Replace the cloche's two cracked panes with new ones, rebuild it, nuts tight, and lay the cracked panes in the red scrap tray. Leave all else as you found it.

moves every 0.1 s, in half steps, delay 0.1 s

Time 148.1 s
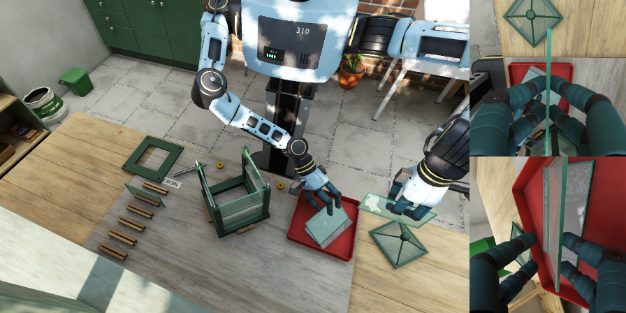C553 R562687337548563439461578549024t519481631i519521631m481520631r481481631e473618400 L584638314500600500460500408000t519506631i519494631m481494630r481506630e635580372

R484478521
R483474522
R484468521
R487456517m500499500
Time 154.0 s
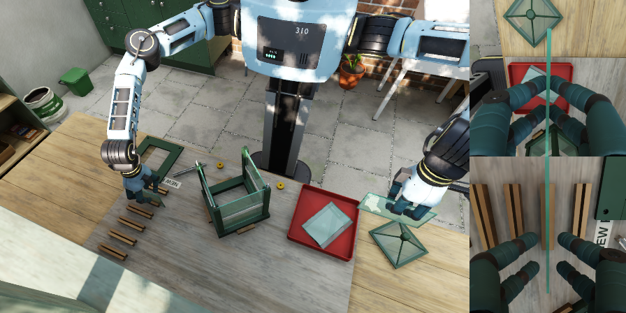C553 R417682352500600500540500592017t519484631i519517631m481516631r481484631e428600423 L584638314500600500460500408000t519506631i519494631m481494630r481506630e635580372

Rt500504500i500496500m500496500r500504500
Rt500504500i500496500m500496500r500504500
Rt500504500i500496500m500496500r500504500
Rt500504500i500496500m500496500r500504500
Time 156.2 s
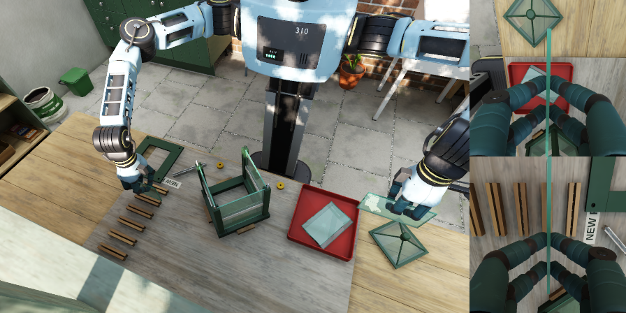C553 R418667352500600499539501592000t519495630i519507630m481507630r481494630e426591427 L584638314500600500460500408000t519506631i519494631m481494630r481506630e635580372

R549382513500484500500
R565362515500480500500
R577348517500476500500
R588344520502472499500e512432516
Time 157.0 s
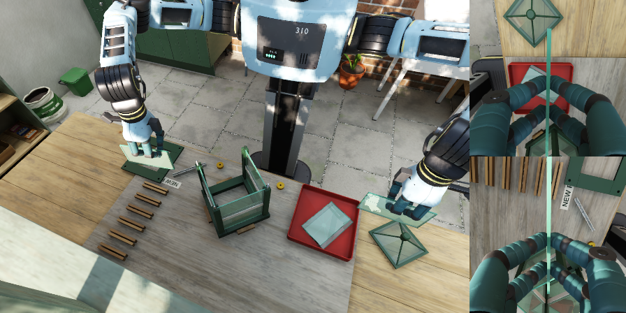C553 R440628357499600499515501599000t519495630i519507630m481507630r481494630e427573433 L584638314500600500460500408000t519506631i519494631m481494630r481506630e635580372

R668448538501446506500
R674474539501444506500e537464472
R671490539501444506500e543468463
R653510535500452504500
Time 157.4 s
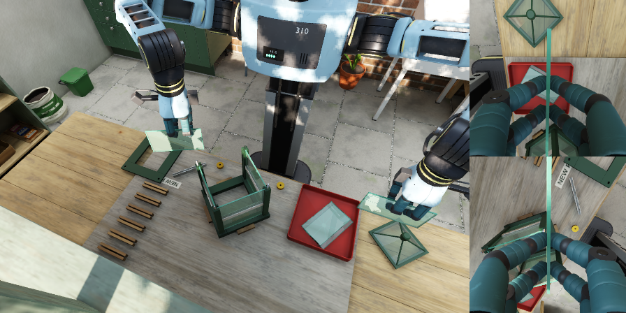C553 R465620363496600498487501599000t519495630i519507630m481507630r481494630e432567431 L584638314500600500460500408000t519506631i519494631m481494630r481506630e635580372

R627528530499460503500
R593546524500470500500
R563558516500478500500
R535560512
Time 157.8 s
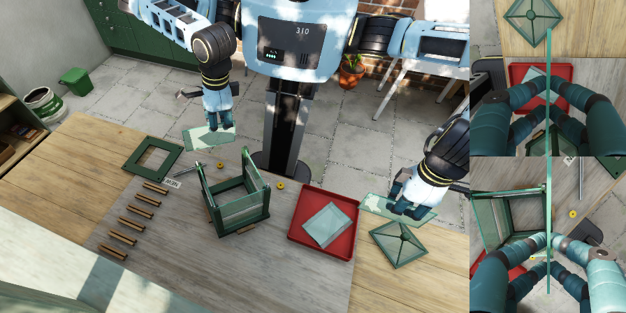C553 R484624367494600497467500594000t519495630i519507630m481507630r481494630e436566426 L584638314500600500460500408000t519506631i519494631m481494630r481506630e635580372

R518556508
R507538505
R503522505
hold
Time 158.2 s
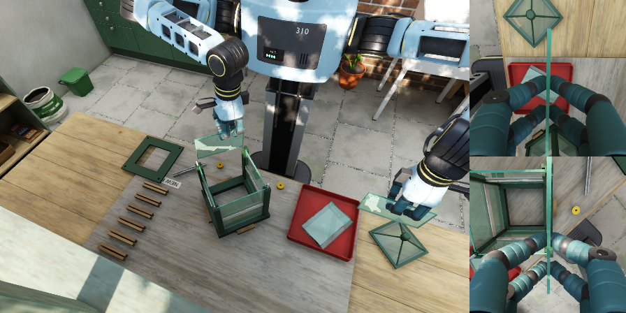C553 R487632368494600497464500593000t519495630i519507630m481507630r481494630e437568423 L584638314500600500460500408000t519506631i519494631m481494630r481506630e635580372

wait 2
Rt499520488m500466474
hold
R498502501500498500500
R498506501503498501500
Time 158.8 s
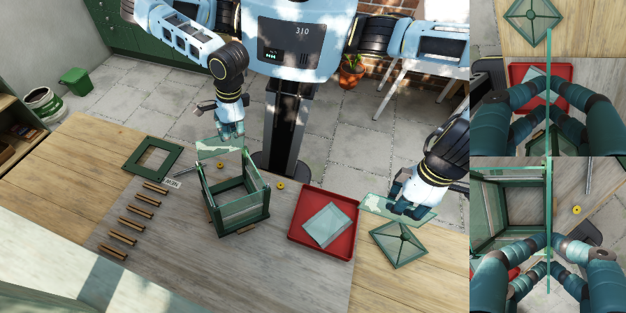C553 R487632368494600497463500593000t519495630i519507630m481507630r481494630e437568423 L584638314500600500460500408000t519506631i519494631m481494630r481506630e635580372

R498510501
R498512504503498501500
R498514504501498502500
R498514504
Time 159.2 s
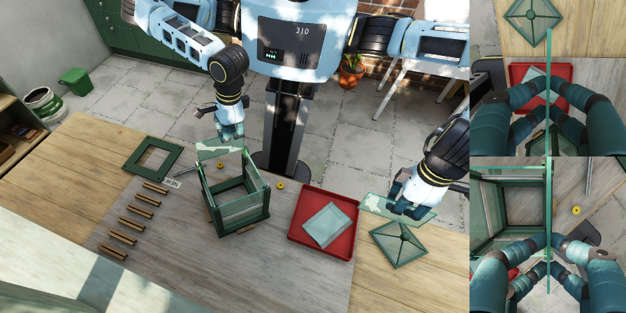C553 R487634368494600499462499593000t518495630i519507630m481507630r481494630e437569423 L584638314500600500460500408000t519506631i519494631m481494630r481506630e635580372

R500514504
R500512504
R502508503
R500506504501500497500
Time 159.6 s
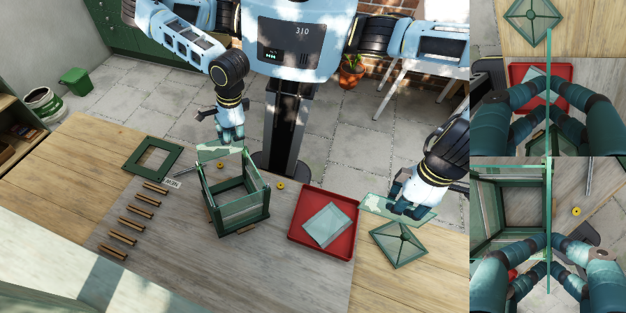C553 R487636368493600499462499592000t518495630i519507630m481507630r481494630e437570422 L584638314500600500460500408000t519506631i519494631m481494630r481506630e635580372

R499504503501500495500
R497502502502500492500
R494502501502500492500
R494502501502500492500 Lt499478488i501537470m501533475r501466473
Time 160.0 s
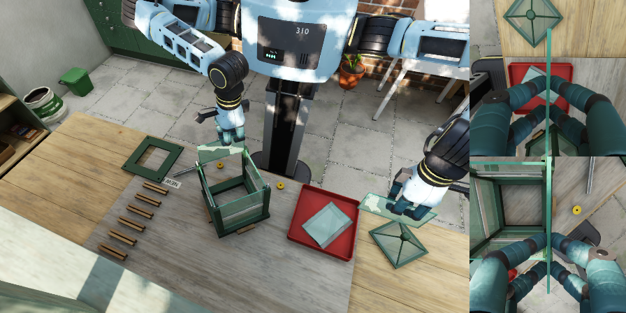C553 R487637368496600500462499592000t518495630i519507630m481507630r481494630e436571422 L584638314500600500460500408000t519506631i519494631m481494630r481506630e635580372

R494504501503500494500
R494506501501500495500
R495510503
R497510502
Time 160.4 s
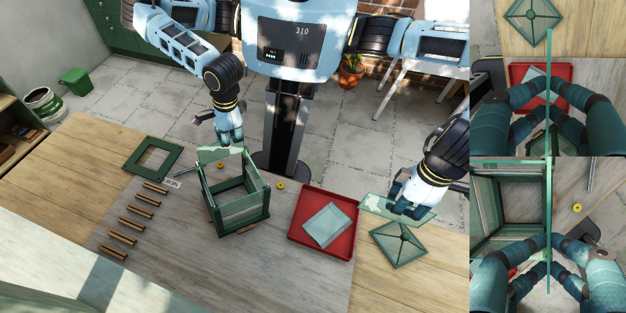C553 R486638367499600501462499592000t518495630i519507630m481507630r481494630e435572423 L584638314500600500460500408000t518506631i519494631m481494630r481506630e635580372

R498508504
R499504503500500500500
hold
R499500503
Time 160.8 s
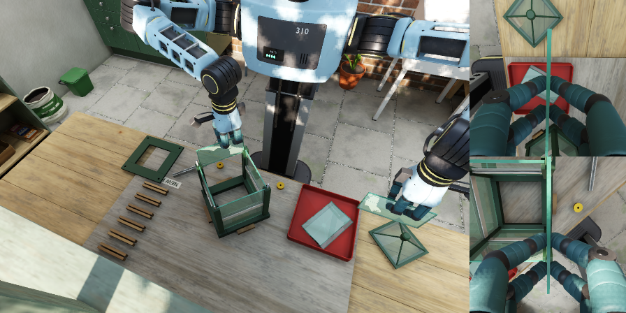C553 R486639367500600501462499592000t518495630i519507630m481507630r481494630e435573422 L584638314500600500460500408000t518506631i519494631m481494630r481506630e635580372

hold
hold
R498514504
R499532503e502510492
R499558503e502518487
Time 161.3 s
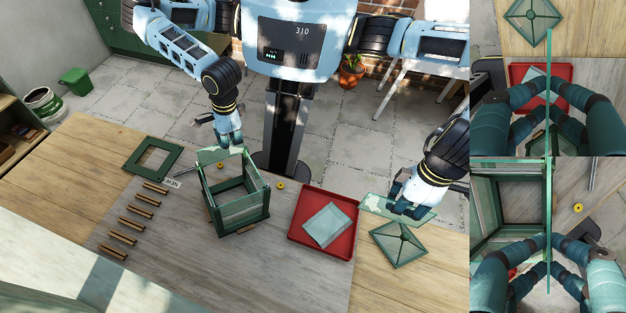C553 R486641367499600501462499592000t518495630i519507630m481507630r481494630e435574422 L584638314500600500460500408000t518506631i519494631m481494630r481506630e635580372

R499576503e503524485
R498590504
R499596505
R500600504
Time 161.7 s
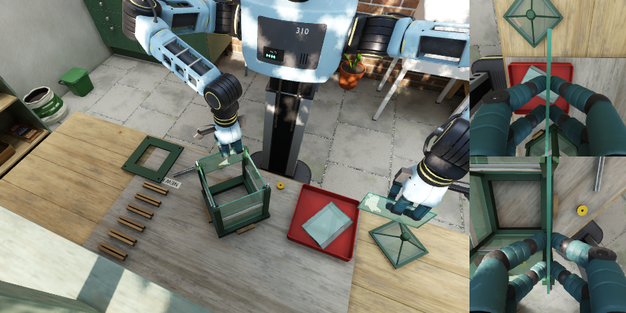C553 R486654367499600502462498592000t518495630i519507630m481507630r481494630e435578420 L584638314500600500460500408000t518506631i519494631m481494630r481506630e635580372

R500600504
R499596503
R499588503
R498570504t501519488
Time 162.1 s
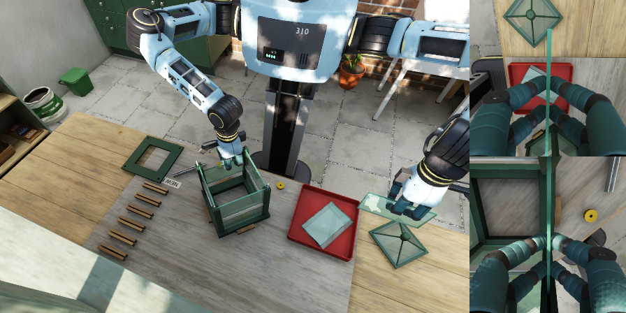C553 R486669367499600502462498592000t518495630i519507630m481507630r481494630e436585416 L584638314500600500460500408000t518506631i519494631m481494630r481506630e635580372

R498552504
R500538504
R500530504
hold
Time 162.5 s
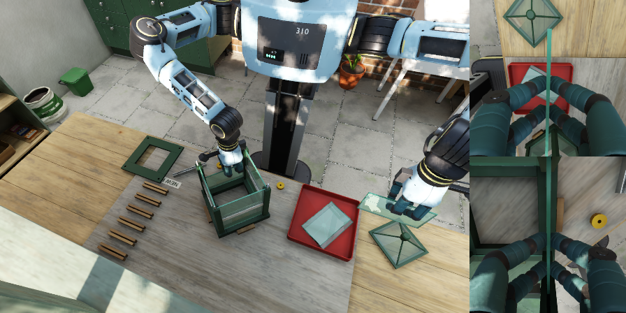C553 R486676367500600502462498592000t519495629i519507630m481507630r481494630e437588415 L584638314500600500460500408000t518506631i519494631m481494630r481506630e635580372

hold
hold
R499500503
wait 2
Rt500510495i500481490m500481489r500519489
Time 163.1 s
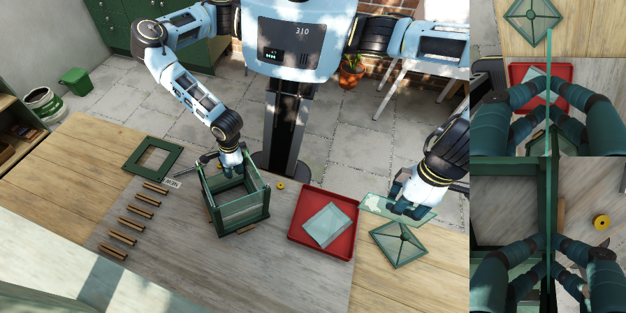C553 R486677367500600501462499592000t519493630i519509630m481509631r481493631e437589415 L584638314500600500460500408000t518506631i519494631m481494630r481506630e635580372

Rt500500501i500501500m500500501r500501500
Rt500498500i500502500m500502500r500498500
Rt500496500i500504500m500504500r500496500
Rt500490500i500510500m500510499r500489500
Rt499488500i500512500m500512500r500487500
Rt499491500i500508500m500508500r500491500
Rt500496500i500503500
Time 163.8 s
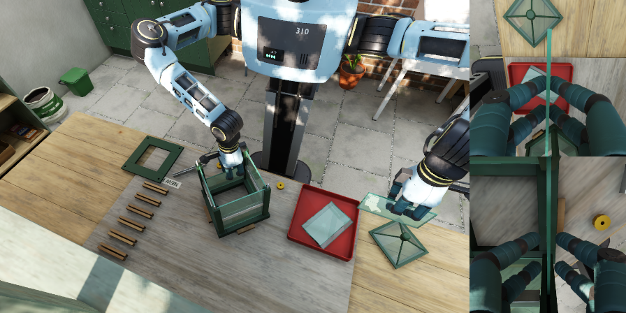C553 R486678367499600501462499592021t519482630i519519630m481519631r481482631e437589415 L584638314500600500460500408000t518506631i519494631m481494630r481506630e635580372

Rr500499500
Rt500500501i500500501
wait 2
R499490503
R499472503
R499446503
R498418504e496460514
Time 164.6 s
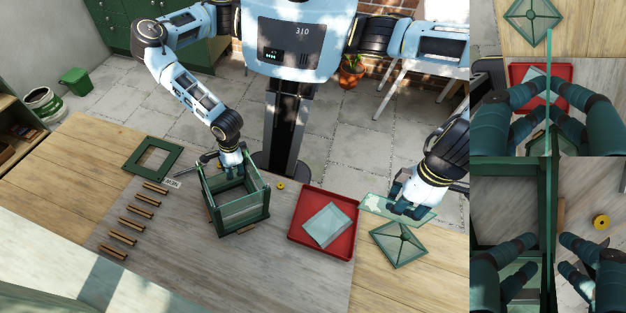C553 R486676367500600501462499592022t519481631i519520631m481519631r481481631e436588415 L584638314500600500460500408000t518506631i519494631m481494630r481506630e635580372

R499396503e495450519
R499382503e495444524
R499376503
R499374503
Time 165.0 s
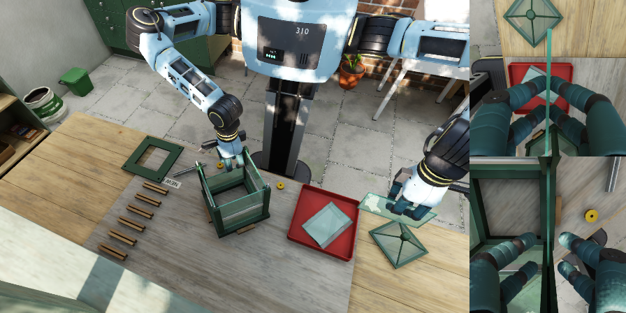C553 R486660367500600501462499593022t519481631i519519631m481519631r481481631e435579419 L584638314500600500460500408000t518506631i519494631m481494630r481506630e635580372

R496376505
R491378508
R473396518
R449424532
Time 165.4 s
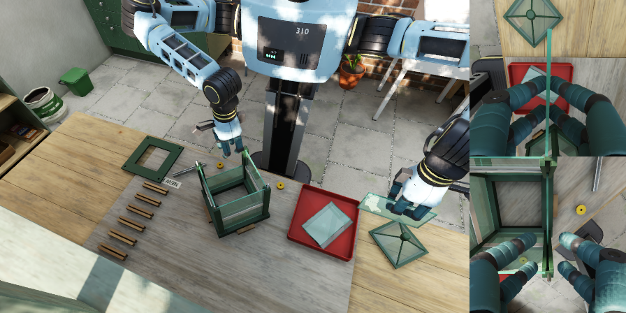C553 R486642368500600501462499592022t519481631i519519631m481519631r481481631e434573424 L584638314500600500460500408000t518506631i519494631m481494630r481506630e635580372

R429468544
R417514549
R417562549500502500500e452530561
R424604545
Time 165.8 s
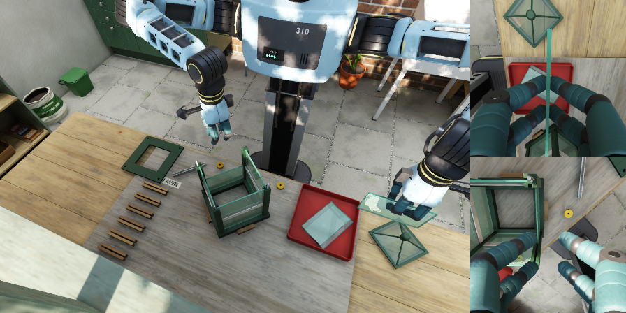C553 R475637373500600501462499592022t519481631i519519631m481519631r481481631e426574433 L584638314500600500460500408000t518506631i519494631m481494630r481506630e635580372

R430634543
R435650543
R436656542
R436656542497500499500e477560528
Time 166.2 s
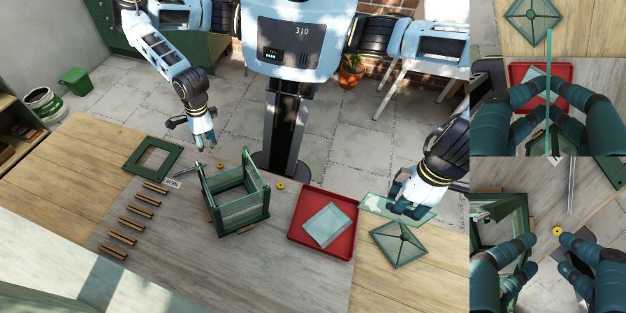C553 R464657379500600501463499593022t519481631i519519631m481519631r481481631e421583439 L584638314500600500460500408000t518506631i519494631m481494630r481506630e635580372

R438648541e480564526
R443636538e484566524
R454612532e488560519
R464586526
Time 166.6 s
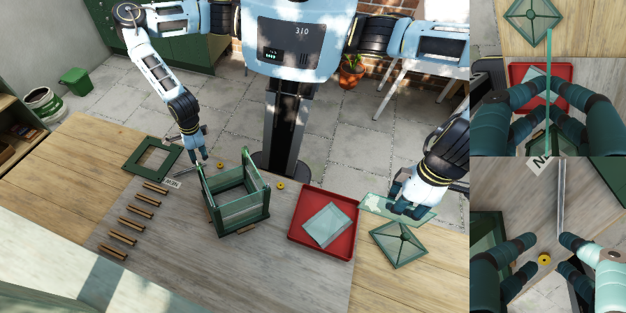C553 R455679384501600500463500593022t519481631i519519631m481519631r481481631e418593443 L584638314500600500460500408000t518506631i519494631m481494630r481506630e635580372

R478556518
R487530510
hold
hold
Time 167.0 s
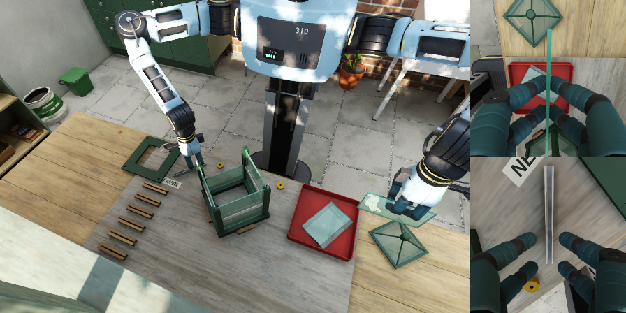C553 R451688386500600500463500593022t519481631i519519631m481519631r481481631e417596444 L584638314500600500460500408000t518506631i519494631m481494630r481506630e635580372

hold
hold
R499512503498502501500
R500526504e500518496
R500536504498504501500e504528495
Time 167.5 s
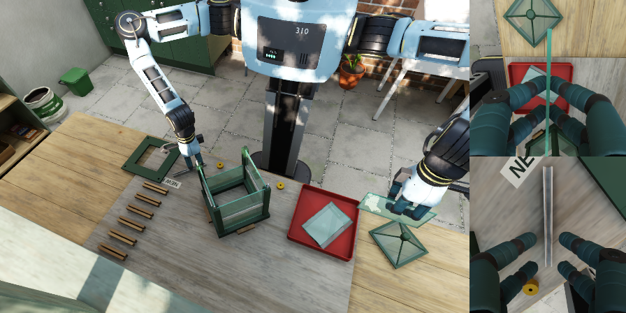C553 R451689386500600500463501593022t519481631i519519631m481519631r481481631e417597444 L584638314500600500460500408000t518506631i519494631m481494630r481506630e635580372

R500540504e503532494
R499538503 Le498502497
R500534504
R502524503500500500500
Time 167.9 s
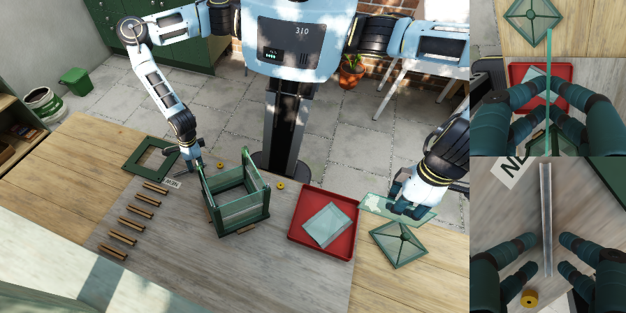C553 R451695386500600499465501594022t519481631i519519631m481519631r481481631e417601443 L584638314500600500460500408000t518506631i519494631m481494630r481506630e635580372

hold
hold
hold
Rt500505500i500494500m500496500r500504500 Lt501478488
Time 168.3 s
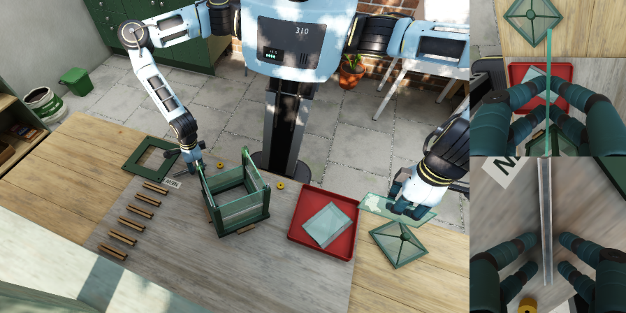C553 R451697386500600500465500594022t519481631i519519631m481519631r481481631e418602443 L584638314500600500460500408000t518506631i519494631m481494630r481506630e635581371

hold
Rt500505500r500504500
Rt500505500i500494500m500496501r500504501
Rt500505500i500494500m500496501r500504501
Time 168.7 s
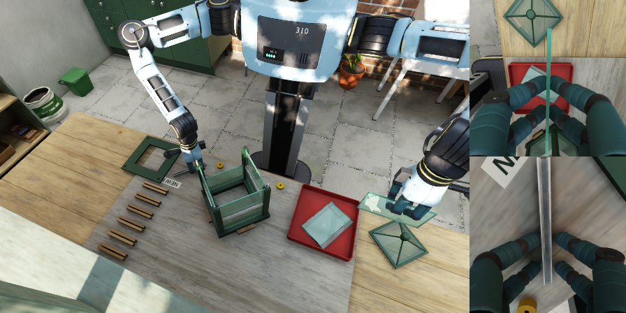C553 R451697387500600500465500594012t519487631i519515631m481515631r481485631e418602443 L584638314500600500460500408000t519506631i519494631m481494630r481506630e635581371

Rt500505500i500494500m500496500r500504500
Rt500501500i500497500m500494500r500506500
Ri500499499m500494499r500506499
Rt500503499i500496499m500498499r500502499
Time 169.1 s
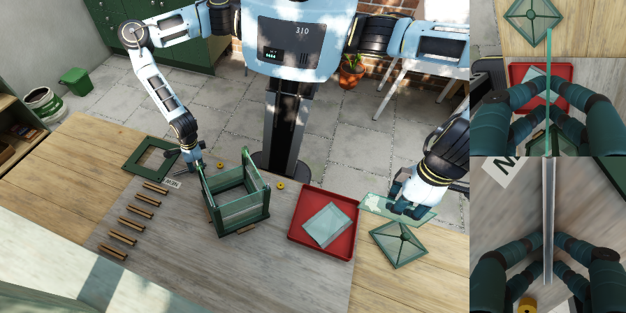C553 R451697387500600500465500594008t519488632i519513632m481512632r481488632e418602443 L584638314500600500460500408000t519506631i519494631m481494630r481506630e635581371

Rt500509496i500487495m500490495r500510495
Rt500515493i500479490m500481490r500518490
Rt500517492i500474486m500476487r500524487
Ri500474486
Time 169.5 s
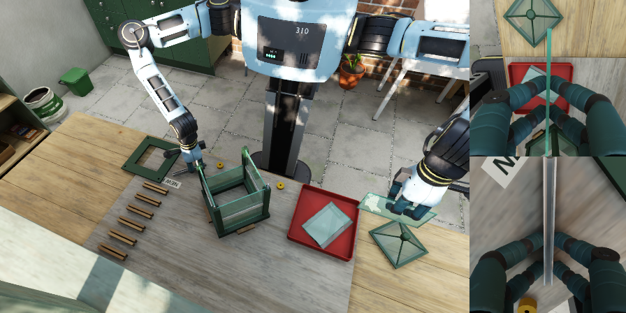C553 R451697387500600500465500594004t519491631i519511631m481511631r481490630e418602443 L584638314500600500460500408000t519506631i519494631m481494630r481506630e635581371

hold
Ri500475487r500522489
hold
R498496501
R499482503
R501464502
R503432501
R506404499
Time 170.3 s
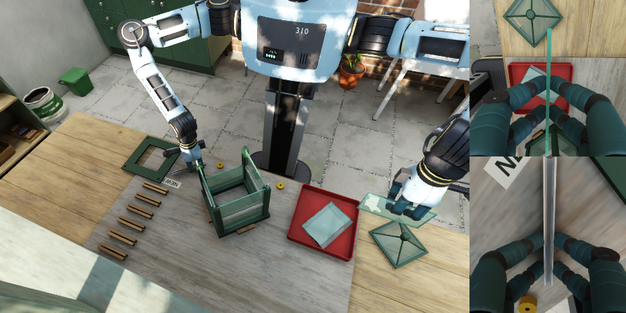C553 R451694386500600499465500594004t519491631i519511631m481511631r481490631e417601444 L584638314500600500460500408000t519506631i519494631m481494630r481506630e635581371

R515374494e497454515
R527356487499500503500e500446507
R542348477e508440486
R561350469499498505500
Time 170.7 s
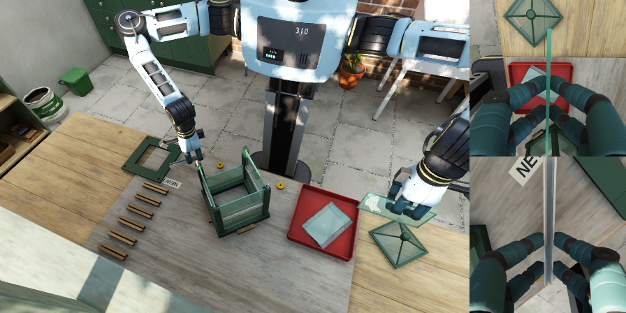C553 R454676385499600499465501594004t519491631i519511631m481511631r481490631e416593447 L584638314500600500460500408000t519506631i519494631m481494630r481506630e635581371

R578358459500498507500
R592366451498498508500
R602376445498498508500
R607388442498498508500
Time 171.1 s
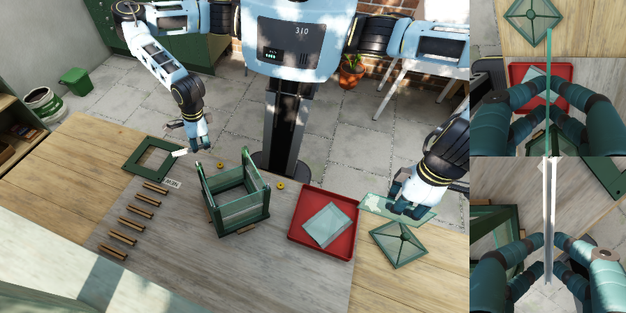C553 R465655379496600497464501593004t519491631i519511631m481511631r481490631e421584437 L584638314500600500460500408000t519506631i519494631m481494630r481506630e635581371

R605410445498498508500
R597434452e569456416
R577476462498500504500
R555512475
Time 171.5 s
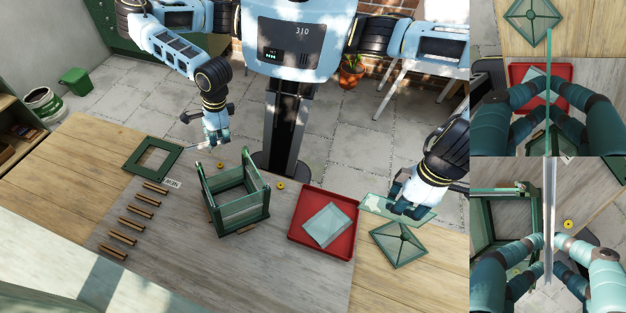C553 R480641370491600497463500593004t519491631i519511631m481511631r481490631e431577424 L584638314500600500460500408000t519506631i519494631m481494630r481506630e635581371

R531536486498500501500
R515544494
R504532500
hold
